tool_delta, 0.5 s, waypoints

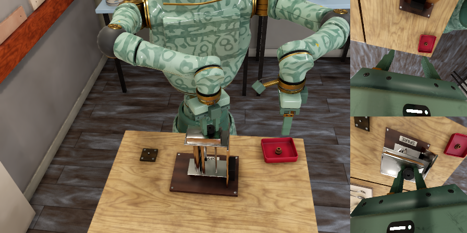R 38 726 736, 0 100 -1, 93 0 38, 28. L 247 679 699, 0 100 -1, 16 1 99, 72. Camera 955, -6 67 74, 100 10 0

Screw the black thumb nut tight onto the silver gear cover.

R499499500499501627491 L500499500
